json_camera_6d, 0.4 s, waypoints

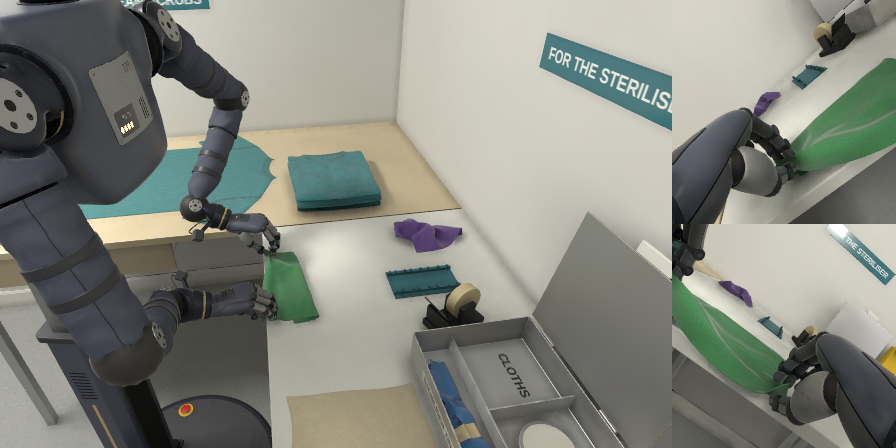R -163 203 1031, 57 56 60, 76 -64 -13, 13, tips 15 32 124, 21 60 126, 4 60 126, -12 60 122, -28 63 109. L -177 73 1185, 43 74 51, -90 37 23, 1, tips 16 -41 123, 21 -56 124, 4 -57 125, -13 -52 122, -28 -54 109. Base. Camera 1611, -1 -83 -56
{"right": {"position": [-0.163, 0.203, 1.031], "rotation": [-0.306, -0.527, 0.793, 0.762, -0.635, -0.128], "gripper": 0.013, "thumb": [0.015, 0.032, 0.124], "index": [0.021, 0.060, 0.126], "middle": [0.004, 0.060, 0.126], "ring": [-0.012, 0.060, 0.122], "little": [-0.028, 0.063, 0.109]}, "left": {"position": [-0.177, 0.073, 1.185], "rotation": [0.022, 0.560, -0.828, -0.901, 0.370, 0.225], "gripper": 0.001, "thumb": [0.016, -0.041, 0.123], "index": [0.021, -0.056, 0.124], "middle": [0.004, -0.057, 0.125], "ring": [-0.013, -0.052, 0.122], "little": [-0.028, -0.054, 0.109]}, "base": [0.000, 0.000, 0.000]}

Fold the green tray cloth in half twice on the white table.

{"right": {"position": [-0.163, 0.203, 1.031], "rotation": [-0.306, -0.527, 0.793, 0.762, -0.635, -0.128], "gripper": 0.000, "thumb": [0.015, 0.039, 0.124], "index": [0.021, 0.051, 0.126], "middle": [0.004, 0.051, 0.126], "ring": [-0.012, 0.052, 0.122], "little": [-0.028, 0.056, 0.109]}, "left": {"position": [-0.178, 0.073, 1.185], "rotation": [0.022, 0.560, -0.828, -0.901, 0.370, 0.226], "gripper": 0.000, "thumb": [0.016, -0.043, 0.122], "index": [0.021, -0.053, 0.124], "middle": [0.004, -0.057, 0.125], "ring": [-0.013, -0.052, 0.122], "little": [-0.028, -0.054, 0.109]}, "base": [0.000, 0.000, 0.000]}
